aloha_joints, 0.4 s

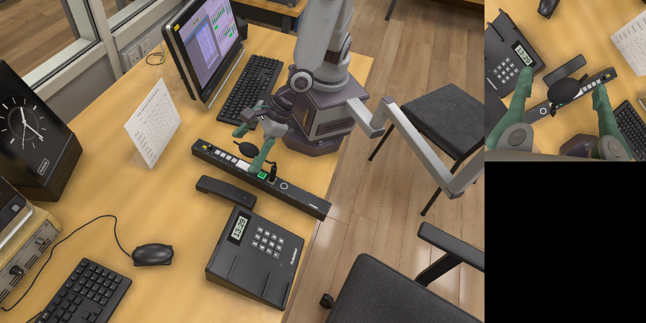R joints -41 20 144 -109 21 -32, 312 173 206, 49 -1 -87, -2 -100 1, 100. Camera 520 633 799, -25 -57 -78, -94 35 4
[-0.708, 0.358, 2.507, -1.904, 0.358, -0.562, 1.00]

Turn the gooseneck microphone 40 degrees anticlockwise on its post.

[-0.700, 0.402, 2.507, -2.023, 0.370, -0.430, 1.00]
